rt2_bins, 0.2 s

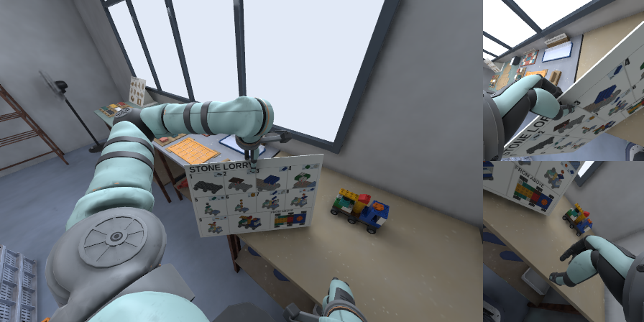R 281 -21 126, 0 0 -100, 100 1 0, 18, tips 13 18 105, 13 61 106, 5 36 62. L 399 286 295, -13 -14 -98, -65 -73 19, 0, tips 14 -31 104, 19 -41 105, 4 -42 105. Base. Head 40 35. Camera 104 59 623, 58 53 -63, 64 -77 -5

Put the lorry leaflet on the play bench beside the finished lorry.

0 128 128 128 128 128 128 199 128 128 128 128 128 128 128 128 128 128 99 128 128 130 104 255 128 128 128 128 128 128 128 128 128 128 128 128 128 128
